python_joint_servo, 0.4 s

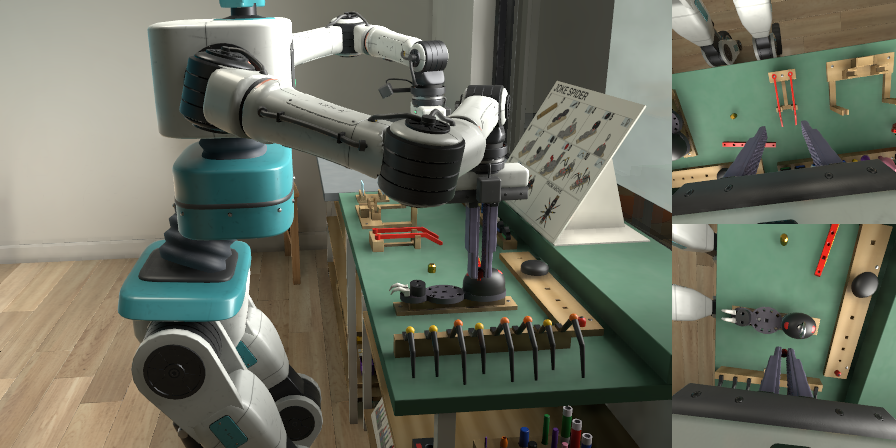R joints 75 42 -79 109 -101 94 -25, 432 -167 91, 1 0 -100, 100 2 1, 10. L joints 100 47 -102 115 -85 84 -113, 410 192 137, 0 0 -100, -2 100 0, 64. Torso joints 327. Base. Camera 161 -1146 497, 4 95 -31, 100 -5 -2
right.servo_j([1.305, 0.726, -1.379, 1.899, -1.767, 1.639, -0.442])
right.gripper.move(0.010)
left.servo_j([1.754, 0.828, -1.776, 1.999, -1.486, 1.458, -1.969])
left.gripper.move(0.064)
torso.move(0.327)
base.move(0.000, 0.000, 0.000)

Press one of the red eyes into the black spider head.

right.servo_j([1.278, 0.650, -1.426, 2.155, -1.785, 1.666, -0.112])
right.gripper.move(0.000)
left.servo_j([1.754, 0.827, -1.777, 2.000, -1.488, 1.458, -1.968])
